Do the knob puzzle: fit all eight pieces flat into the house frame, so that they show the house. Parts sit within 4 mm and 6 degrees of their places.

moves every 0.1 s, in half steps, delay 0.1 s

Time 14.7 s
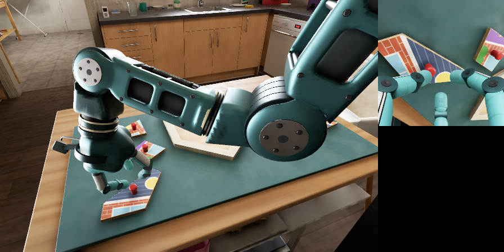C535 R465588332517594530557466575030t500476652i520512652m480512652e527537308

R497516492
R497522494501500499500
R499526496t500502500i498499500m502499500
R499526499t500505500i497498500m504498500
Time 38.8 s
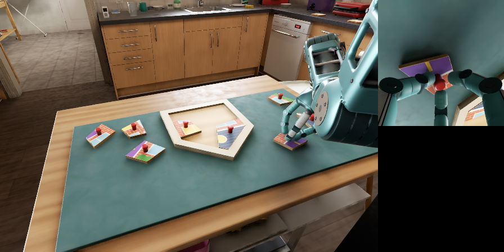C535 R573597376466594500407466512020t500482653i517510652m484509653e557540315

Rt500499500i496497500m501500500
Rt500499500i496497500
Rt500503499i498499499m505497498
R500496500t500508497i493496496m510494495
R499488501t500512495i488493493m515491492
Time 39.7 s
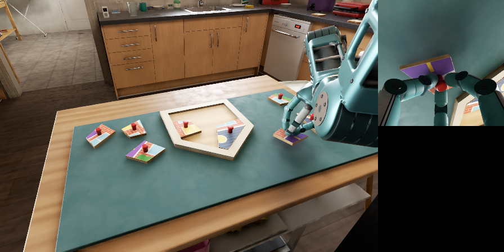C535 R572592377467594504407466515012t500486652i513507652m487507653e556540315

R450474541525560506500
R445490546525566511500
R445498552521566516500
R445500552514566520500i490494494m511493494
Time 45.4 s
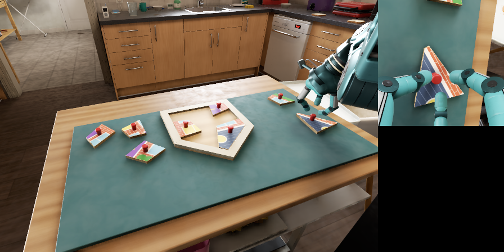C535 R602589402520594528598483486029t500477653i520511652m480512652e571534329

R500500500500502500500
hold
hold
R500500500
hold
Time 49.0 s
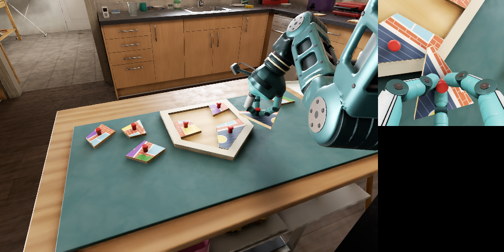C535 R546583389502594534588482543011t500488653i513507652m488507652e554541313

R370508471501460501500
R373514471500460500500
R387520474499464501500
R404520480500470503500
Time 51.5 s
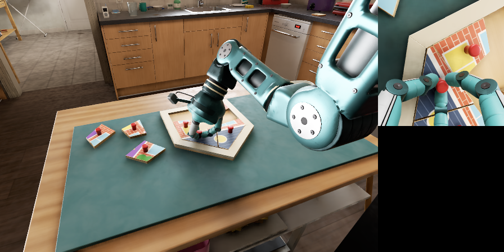C535 R505596380485594529562486577014t500487653i514508653m486508652e547540314

Rt500497500i502501500m498501500
Rt500496500i503502500m497502500
Rt500496500i502501500m497502500
R500500500t500495500m496502500
R500494500t500494500m495503500
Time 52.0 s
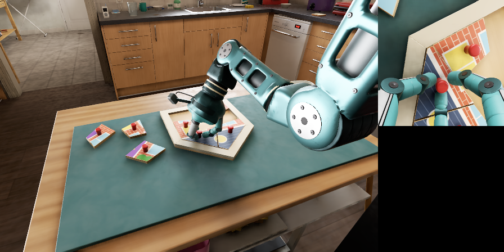C535 R505596380485594529562486577020t500483652i517510653m484509652e547540314

R500486500t500492500i502501500m493504501
R499472499t500495500i503502500m497502501
R490464501500504503500t500499501m500500501
R469468503499510504500t500501500
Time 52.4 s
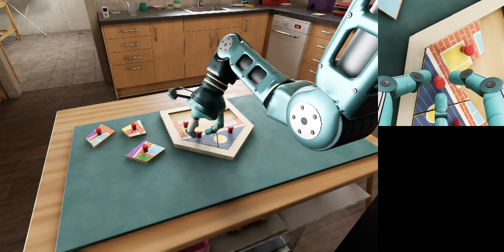C535 R504592380485594529562486577031t500476652i519511653m478513652e547540314

R442478507494520508500t500501500
R408490509490532516500
R383498512489540520500
R370500514487544524500
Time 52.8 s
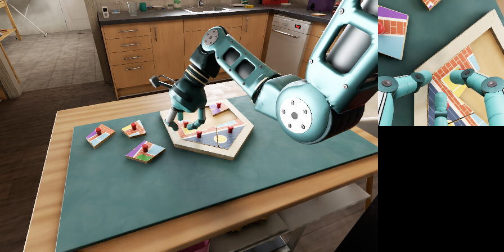C535 R489588381482594528577496564030t500477652i520511653m480512653e544539317

R366500515486546525500
R366498515484548524500
R366498512486548523500
R364500514490548521500
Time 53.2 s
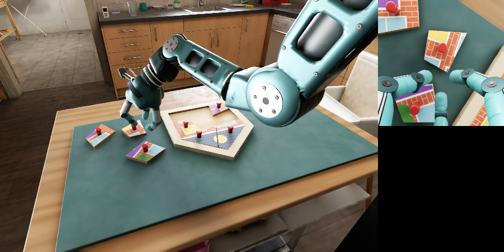C535 R459588384476594524593515533030t500477652i520512653m480512653e533536324

R368500512494548517500
R383502512497544511500
R405502509501534507500
R441500505503522506500
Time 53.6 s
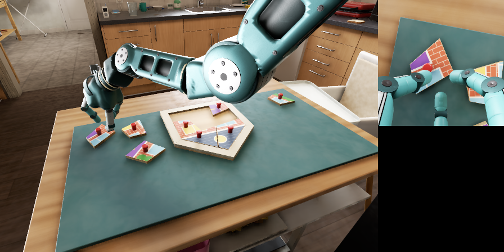C535 R432588387475593528597526499030t500477652i520512653m480512653e517528330

R473500501503512503500
R493500501
hold
R501500501
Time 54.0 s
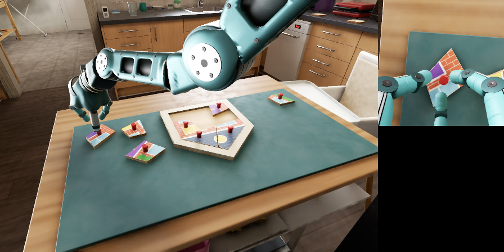C535 R426588387476592531596527492030t500477652i520512653m480512653e509523331

hold
R500504500
R500508500
R501514501
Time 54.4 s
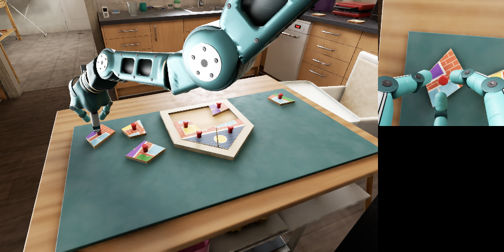C535 R426589387476592531596527492030t500477652i520512653m480512653e509523331

R501524501
R499530501500498500500t500504500i496498500m504498500
R499530501t500505500i495497500m505497500
R501524501t500505500m505497500
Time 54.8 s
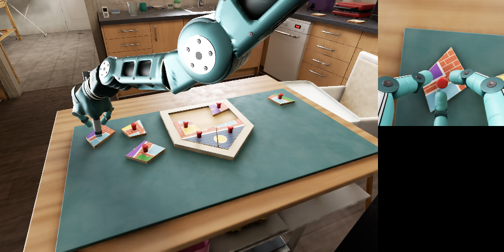C535 R426594388476592531596527493026t500479652i518511653m481511653e507521332

R500516500t500505500i495497500m505497500
R500508500t500505500i495497500m505497500
Rt500505500i495497500m505497500
Rt500501500i498499499m503499499
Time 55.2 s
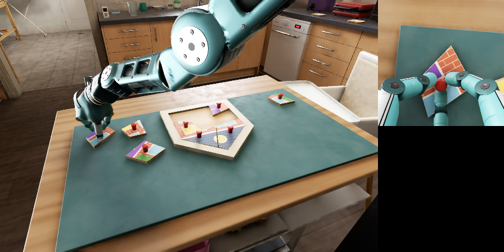C535 R426597388476592531596527493015t500485653i514508653m486508653e505519334

Rt500505497i493496495m508496495
Rt500509495i488493492m513493492
R500496500t500511494i486492491m515492491
R501484499t500510495i486492492
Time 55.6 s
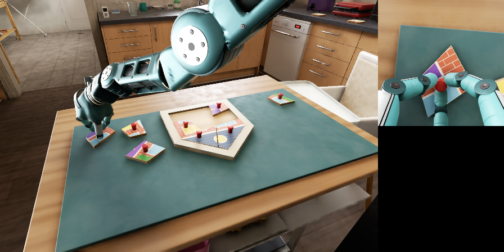C535 R426597388476592531596527493012t500486652i513507652m488507652e505519334

R510466501500502500500
R528456506500506500500
R562456512500512500500
R596464517500516500500
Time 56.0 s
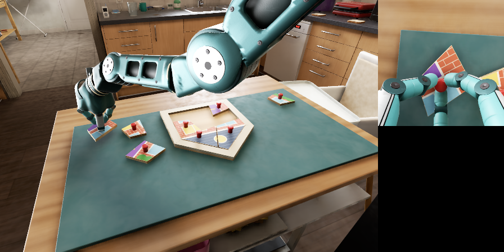C535 R431590389477592532596527490012t500486652i512507652m488507652e510524331

R620478525500520500500
R631490527500522500500
R636496529501524499500
R637500527501524499500
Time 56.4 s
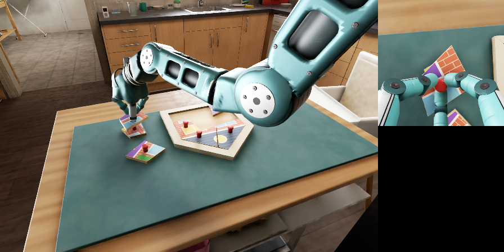C535 R457585394482592535593528476012t500486652i512507652m488507652e528535323

R636500529500524500500
R636500529500524500500
R636500529501524499500
R636502529501524499500
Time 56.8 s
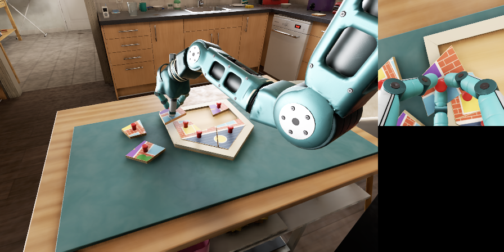C535 R488585400488592537587528459012t500486652i512507652m488507652e542540315

R636504529500524500500
R631506527501524499500
R617510525500520497500
R593512520500516497500
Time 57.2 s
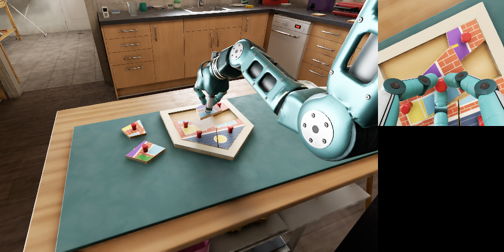C535 R517586406495592539579528445012t500486652i512507652m488507652e549541310

R558508513501512499500
R528504506i487493493
R510502501
hold
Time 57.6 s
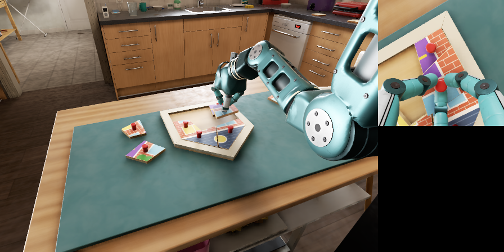C535 R528588408498592540575528440012t500486652i512507652m488507652e551541309

hold
R500504500497500500500
R501508501493500501500
R501512501493500501500
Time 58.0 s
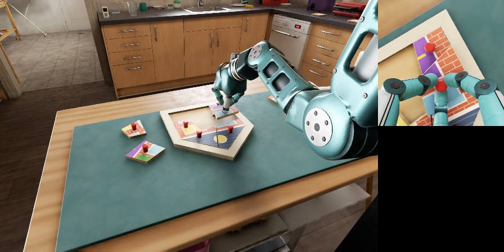C535 R528589408498592538575527439012t500486652i512507652m488507652e551541309

R503516500496498501500
R501518499
R500518500
R500516500
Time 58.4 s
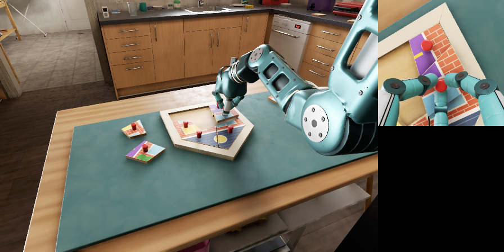C535 R529592408497593536575526439012t500486652i512507652m488507652e551541311

R500514500
R500510500
R500508500t500507497i490495496m511494494
R501506499t500502499i497498499m504498498
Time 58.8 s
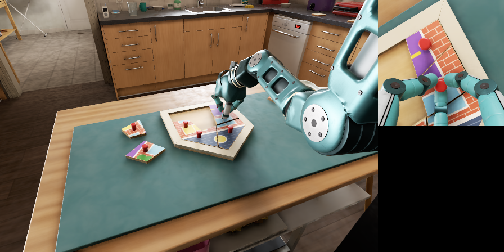C535 R529595408497593536575526439012t500486652i512507652m488507652e551541311

R501506499t500499500i500500499m499500500
Rt500499500i501501500m499501500
Rt500499500i502501500m498501500
Rt500498500i502501500m498501500
Rt500498499m498501500
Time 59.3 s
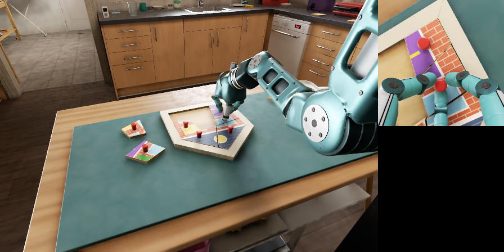C535 R529596408497593536575526439016t500483652i514508652m486508652e551541311

R500500500m497502500
R500496500i501501500m496502501
R499488501t500498500i502501500m494503501
R501476501t500496501i504502500m494503501
R504464504500502500500t500496501i504502500m497502500
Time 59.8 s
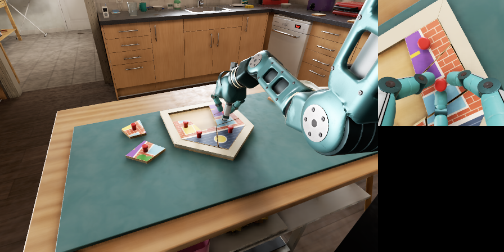C535 R529595408497593536575526439022t500481652i516509652m483510653e551541311

R524468513499506504500
R549478527499510507500
R582488546497516506500t500499500
R607496563497522503500
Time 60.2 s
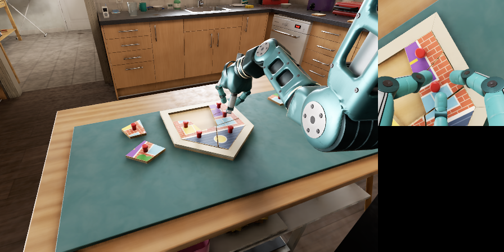C535 R534589411496593535572527436029t500478652i520511652m480512653e552541313

R620500570496528496500
R626500573496530490500
R627500571497530486500
R624500568497530486500
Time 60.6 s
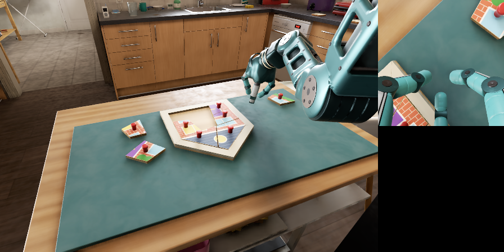C535 R560588425504594533558524423030t500477652i520511652m480512653e557537328

R610500563497528489500
R593500554497522489500
R561502536499514493500
R531502517501508496500
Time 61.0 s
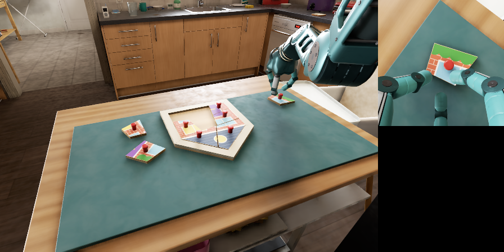C535 R585588439518594528544518412030t500477652i520512652m480512653e564528344

R510500504
hold
hold
hold
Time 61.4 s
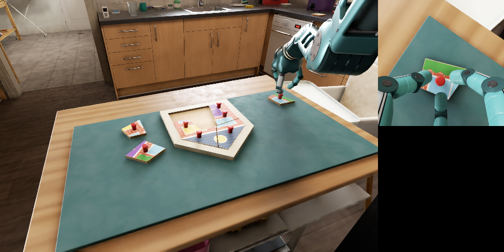C535 R589589441521594528541517410030t500477652i520512652m480512653e566526347

R499508501
R497516500
R496522499
R499526499499498499500t500503500i498499500m503498500
